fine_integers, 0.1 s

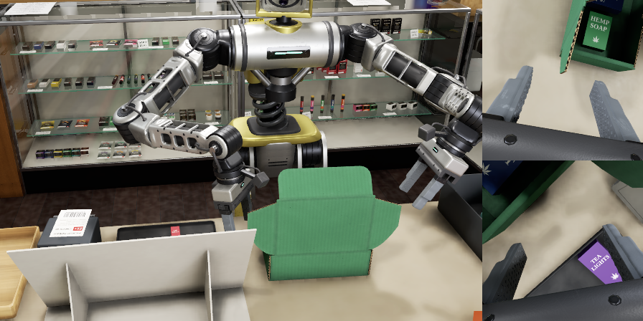R 475 -186 108, 10 15 -98, 84 -54 0, 80. L 570 170 218, -2 -50 -87, -100 3 0, 60. Base. Camera 1477 -344 818, -87 14 -47, 15 99 0
47507,-18633,10813,-26757,-14571,-2432,7989,57045,16956,21752,18921,-19536,5049,6032,0,0,0

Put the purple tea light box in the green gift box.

47463,-21929,10012,-25359,-16672,-2307,5821,57034,16943,21760,18925,-19542,5044,6032,-8,-4,-4
